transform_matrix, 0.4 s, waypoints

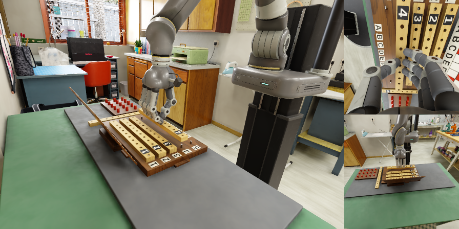R 538 -37 105, 0 0 -100, 99 12 0, 4, tips 0 -15 176, 30 12 178, 0 12 179, -30 12 178. Camera 817 528 362, -47 -80 -37, -87 49 6
matrix: -0.124 0.992 -0.001 0.538 0.992 0.124 0.003 -0.037 0.003 -0.001 -1.000 0.105; gripper: 0.004; thumb: 0.000 -0.015 0.176; index: 0.030 0.012 0.178; middle: 0.000 0.012 0.179; ring: -0.030 0.012 0.178

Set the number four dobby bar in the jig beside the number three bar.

matrix: -0.132 0.991 0.000 0.538 0.991 0.132 -0.005 -0.040 -0.005 0.000 -1.000 0.098; gripper: 0.000; thumb: 0.000 0.007 0.165; index: 0.030 0.003 0.174; middle: 0.000 0.000 0.174; ring: -0.030 0.001 0.174
